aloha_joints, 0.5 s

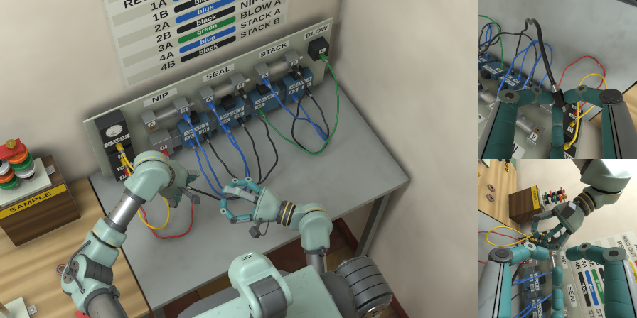R joints -2 -5 16 128 92 -81 17, 461 -104 304, 71 70 1, 50 -51 70, 30, tips 0 -23 132, 20 11 132, -20 11 132. L joints 59 12 -55 92 89 -110 63, 560 -27 243, 24 -33 -91, -77 50 -39, 13, tips 0 18 132, 12 -7 132, -10 -6 130. Torso joints 509. Base. Camera -254 172 1761, 46 -21 -86, -42 -91 -1
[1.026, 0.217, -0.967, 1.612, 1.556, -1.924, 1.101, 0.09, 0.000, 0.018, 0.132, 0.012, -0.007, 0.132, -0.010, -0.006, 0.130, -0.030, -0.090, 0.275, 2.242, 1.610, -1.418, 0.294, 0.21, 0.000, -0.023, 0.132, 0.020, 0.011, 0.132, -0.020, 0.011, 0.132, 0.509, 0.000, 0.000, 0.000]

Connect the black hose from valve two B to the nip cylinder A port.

[1.027, 0.216, -0.967, 1.611, 1.556, -1.924, 1.102, 0.00, 0.000, 0.010, 0.127, 0.012, -0.002, 0.130, -0.009, 0.000, 0.127, -0.002, -0.102, 0.254, 2.135, 1.608, -1.395, 0.133, 0.21, 0.000, -0.023, 0.132, 0.020, 0.011, 0.132, -0.020, 0.012, 0.132, 0.510, 0.000, 0.000, 0.000]
